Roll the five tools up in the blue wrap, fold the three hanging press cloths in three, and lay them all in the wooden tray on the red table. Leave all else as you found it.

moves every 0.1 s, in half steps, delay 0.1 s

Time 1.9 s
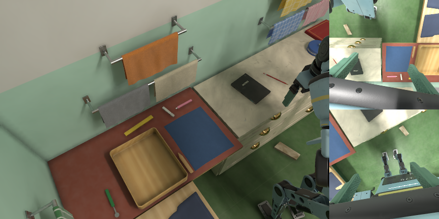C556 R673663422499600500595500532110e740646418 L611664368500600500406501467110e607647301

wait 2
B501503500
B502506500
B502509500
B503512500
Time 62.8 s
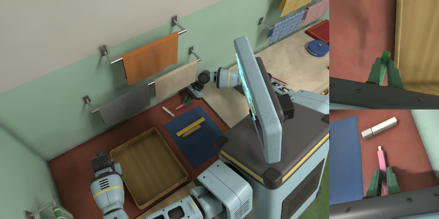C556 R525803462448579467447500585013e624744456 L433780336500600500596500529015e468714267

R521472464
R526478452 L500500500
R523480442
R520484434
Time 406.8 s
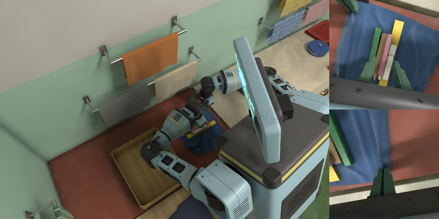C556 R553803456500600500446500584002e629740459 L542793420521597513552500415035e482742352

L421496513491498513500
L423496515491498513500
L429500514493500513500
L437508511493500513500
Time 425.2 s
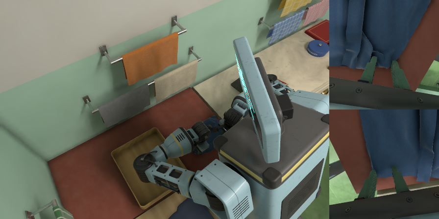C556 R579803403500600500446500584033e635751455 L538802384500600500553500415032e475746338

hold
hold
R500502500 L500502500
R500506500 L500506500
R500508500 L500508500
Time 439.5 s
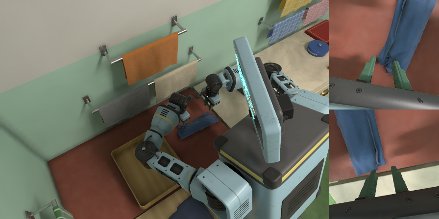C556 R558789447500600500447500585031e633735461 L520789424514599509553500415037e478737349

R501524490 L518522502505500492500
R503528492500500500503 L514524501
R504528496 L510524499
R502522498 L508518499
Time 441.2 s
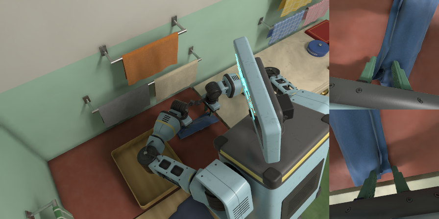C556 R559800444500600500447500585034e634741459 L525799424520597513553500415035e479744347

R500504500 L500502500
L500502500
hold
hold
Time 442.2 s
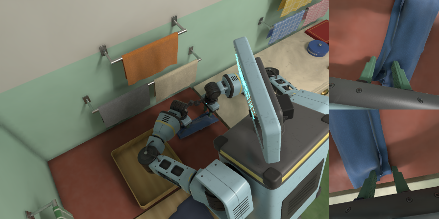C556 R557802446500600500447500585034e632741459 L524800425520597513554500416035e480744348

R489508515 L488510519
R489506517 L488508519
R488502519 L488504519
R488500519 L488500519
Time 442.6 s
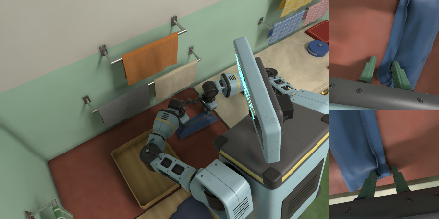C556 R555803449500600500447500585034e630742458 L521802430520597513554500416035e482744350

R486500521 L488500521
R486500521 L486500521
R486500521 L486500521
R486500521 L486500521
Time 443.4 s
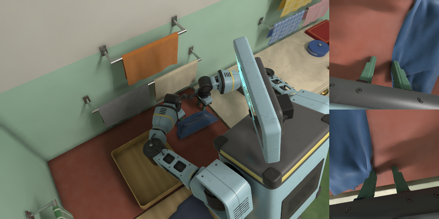C556 R550803457500600500447500585034e626741458 L516802437520597513554500416035e485742355

hold
hold
hold
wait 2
R504486504 L500486500500502502504
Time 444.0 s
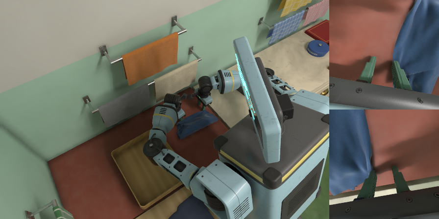C556 R550803457500600500447500585034e626741458 L517802437520597513554500416035e485742355

R511470507 L502472500498502502513
R519460508500500502500e523476514 L506464499496500504500
R529462508 L514466497497500506509
R539466511 L521470492497500508500
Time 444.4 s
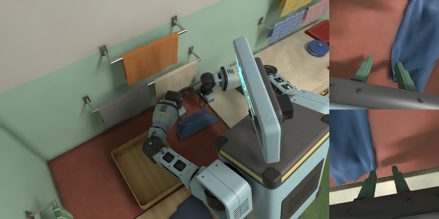C556 R553796458499600500447499585034e629738460 L517796437517598511553500415055e485740356

R549472508 L529476485495500508509
R556478503 L538482481493500509500
R562480499 L546484478493500509509
R564482494 L548486476493500511500
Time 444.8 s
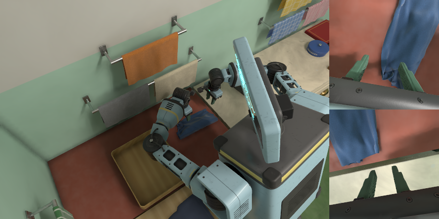C556 R564790460499600500447499585034e639734462 L525791434511599507553500415073e485737359

R562484493 L548490474493502511507
R557486489 L548496474495500508500
R555486485 L546502474495500506504
R552486479 L542510474495500506500
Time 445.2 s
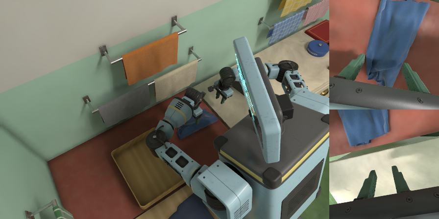C556 R579786457499600500447499585034e656731462 L536790427503600502553500415086e489736362

R550488474 L540514476496500504500
R540492476 L532514479496500502500
R527496484 L523510486498500502500
R513500491 L511506493
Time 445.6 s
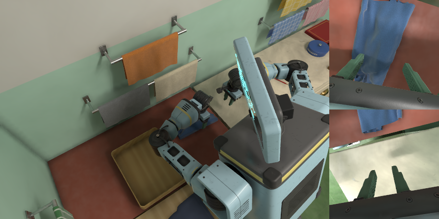C556 R588784452499600500447499585034e664730460 L544792423500600500553500415086e492738364

hold
hold
hold
L498504504
L497510508498500500500
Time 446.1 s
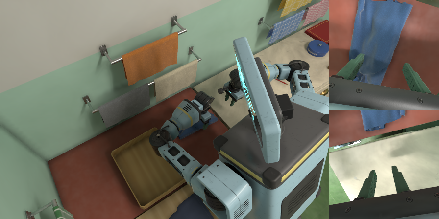C556 R588785452499600500447499585034e665730460 L544793422500600501553500415086e492738364

L497516508
L497520508
L497522506
L498524502
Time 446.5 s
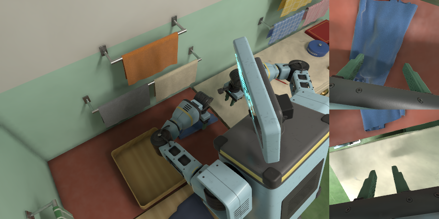C556 R588785452499600500447500585034e665730460 L543796424500600499553500415086e493740365

L500524500
L500522500
L500518500
L500514500
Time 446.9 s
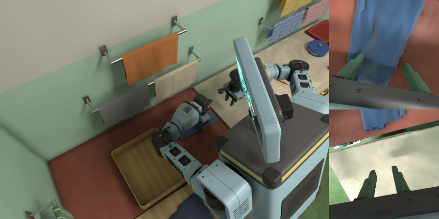C556 R588785452499600500447499585034e665730460 L543801424500600500553500415086e494741364

hold
hold
hold
L500502500
L500504500
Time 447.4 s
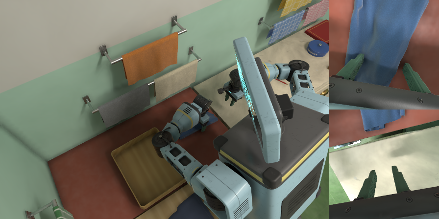C556 R588785452499600500447499585034e665730460 L543803424500600500553500415086e494742364

L500506500
L500506500
L500506500
L500506500
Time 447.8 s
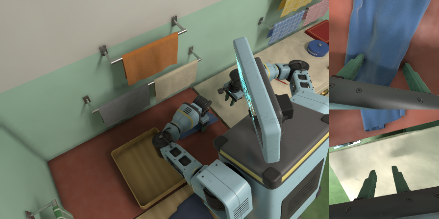C556 R588785452499600500447499585034e665730460 L543804424500600500553500415086e494743364

hold
hold
hold
L500500500500500500497
hold
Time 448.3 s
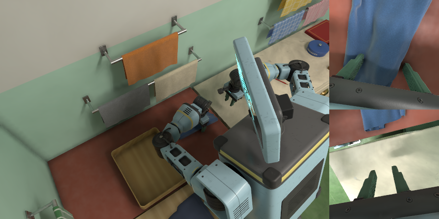C556 R588785452499600500447499585034e665730460 L543805424500600500553500415086e495743364

L500500500500500500497
hold
L500500500500500500497
hold
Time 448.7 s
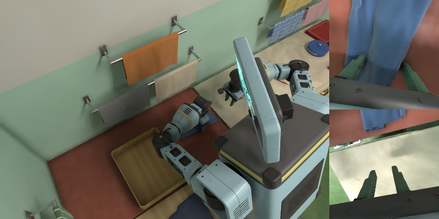C556 R588785452499600500447499585034e665730460 L543805424500600500553500415078e495743364

L500500500500500500497
hold
L500500500500500500497
hold
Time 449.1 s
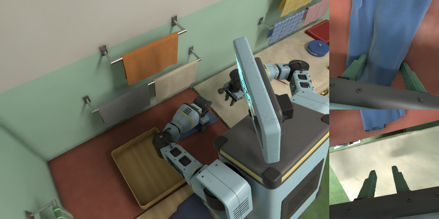C556 R588785452499600500447499585034e665730460 L543805424500600500553500415075e495743364

L500500500500500500497
hold
L500500500500500500497
hold
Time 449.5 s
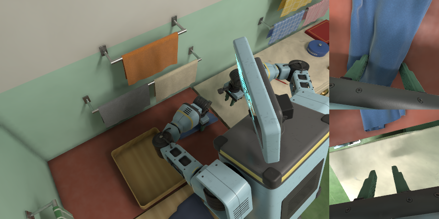C556 R588785452499600500447499585034e665730460 L543805424500600500553500415069e495743364

L500500500500500500497
hold
L500500500500500500497
hold
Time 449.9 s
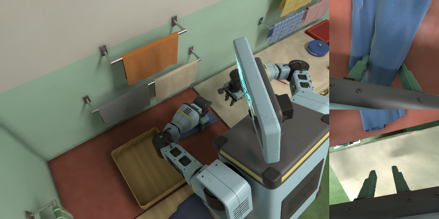C556 R588785452499600500447499585034e665730460 L543805424500600500553500415063e495743364

L500500500500500500497
hold
L500500500500500500497
hold
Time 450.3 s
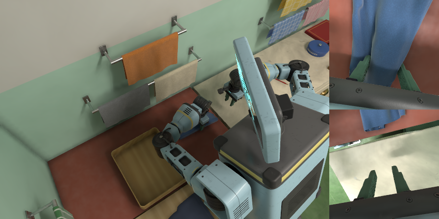C556 R588785452499600500447499585034e665730460 L543805424500600500553500415057e495743364

L500500500500500500497
hold
L500500500500500500497
hold
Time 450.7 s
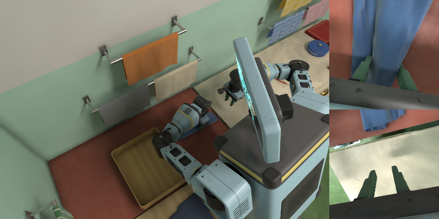C556 R588785452499600500447499585034e665730460 L543805424500600500553500415052e495743364

hold
hold
hold
hold
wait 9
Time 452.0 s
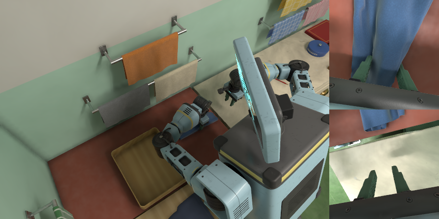C556 R588785452499600500447499585034e665730460 L543805424500600500553500415051e495743364

hold
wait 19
L500496500
L500490500
L500484500
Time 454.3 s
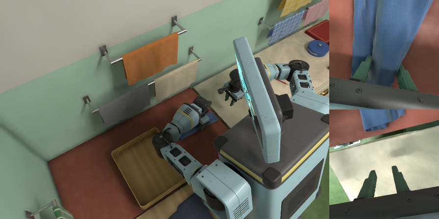C556 R588785452499600500447499585034e665730460 L543804424500600500553500415051e494743364

L500482500
L500482500
L500482500
L500482500
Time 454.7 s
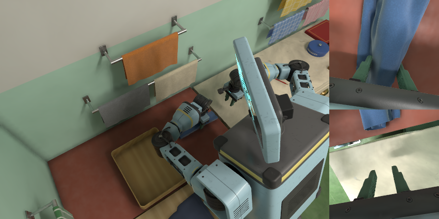C556 R588785452499600500447499585034e665730460 L543800424500600500553500415050e494741364

L500480500
L500480500
L500482500
L500486500
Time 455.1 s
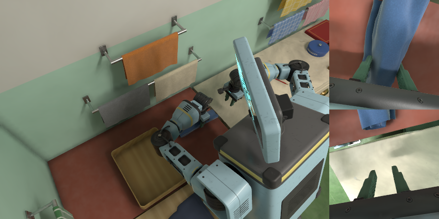C556 R588785452499600500447499585034e665730460 L543797424500600500553500415050e493739365

L500490500
hold
hold
hold
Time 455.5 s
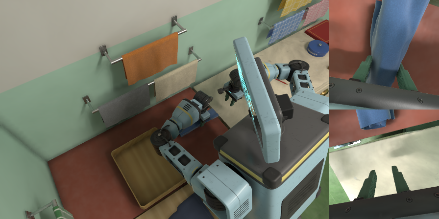C556 R588785452499600500447499585034e665730460 L543795424500600500553500415050e493738365

hold
hold
hold
hold
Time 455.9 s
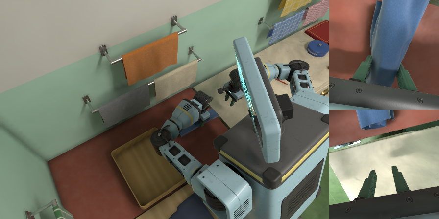C556 R588785452499600500447499585034e665730460 L543795424500600500553500415050e493738365

hold
hold
hold
hold
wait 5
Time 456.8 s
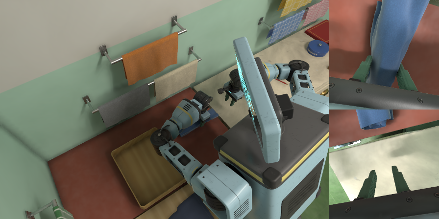C556 R588785452499600500447499585034e665730460 L543795424500600500553500415050e493738365

hold
hold
hold
hold
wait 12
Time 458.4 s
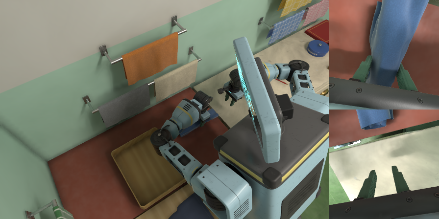C556 R588785452499600500447499585034e665730460 L543795424500600500553500415050e493738365

hold
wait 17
L496480496500498500500
L491462491500494500500
L483446485500492502500
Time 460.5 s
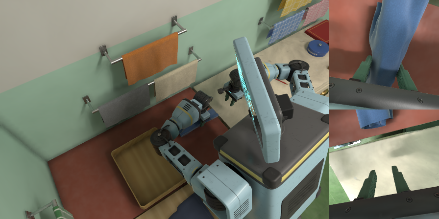C556 R588785452499600500447500585034e665730460 L543793424500600500554500416050e492738365

L478440482500488500500
L474450478500486500500
L472464474500484500500
L467474471500480500500
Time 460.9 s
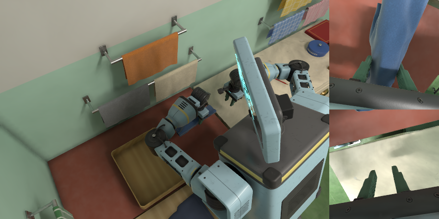C556 R588785452499600500447499585034e665730460 L537781419500600500562500421050e485732360

L465480467500478500500
L463484461500476500500
L458484459500474500500
L456484458498472500500
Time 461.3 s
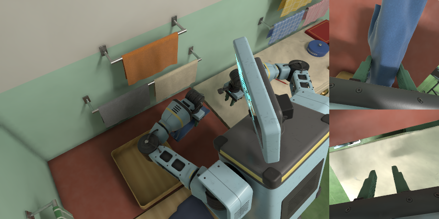C556 R588785452499600500447500585034e665730460 L530777413500600501573501432050e479731354

L456486454498470500500
L454490452500470500500
L452490452500468500500
L452492454498468500500
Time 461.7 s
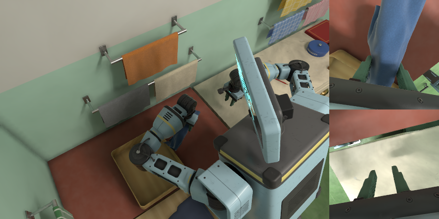C556 R588785452499600500447499585034e665730460 L520774403500600501587500450050e472731343

L452492454498470500500
L452496454500470502500
L450496456500470502500
L452498460500472500500
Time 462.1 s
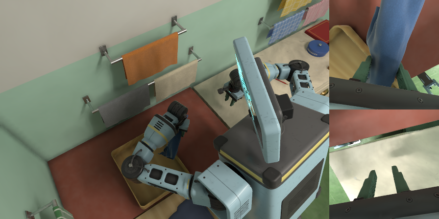C556 R588785452499600500447499585034e665730460 L508773391499600501597501475050e465730326

L453500462498472500500
L450500460498470500500
L450498460500468500500
L450500460500466500500
